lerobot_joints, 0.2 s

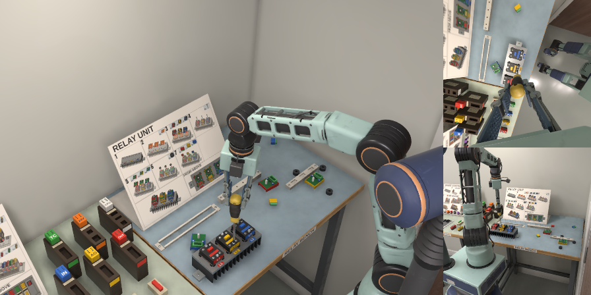R joints -35 12 -17 98 5 70 69, 450 157 270, 0 3 -100, -81 -59 -1, 31. Torso joints 366. Base. Camera -337 883 1382, 58 -49 -65, -62 -78 4
{"j1.pos": -34.6, "j2.pos": 12.1, "j3.pos": -17.4, "j4.pos": 98.1, "j5.pos": 5.3, "j6.pos": 70.2, "j7.pos": 69.4, "grip.pos": 22, "t1.pos": 365.6, "forward.pos": 0.0, "left.pos": 0.0, "turn_left.pos": 0.0}

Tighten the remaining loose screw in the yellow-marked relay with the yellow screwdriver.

{"j1.pos": -38.6, "j2.pos": 12.2, "j3.pos": -21.8, "j4.pos": 98.7, "j5.pos": 6.1, "j6.pos": 69.2, "j7.pos": 95.5, "grip.pos": 16, "t1.pos": 365.7, "forward.pos": 0.0, "left.pos": 0.0, "turn_left.pos": 0.0}
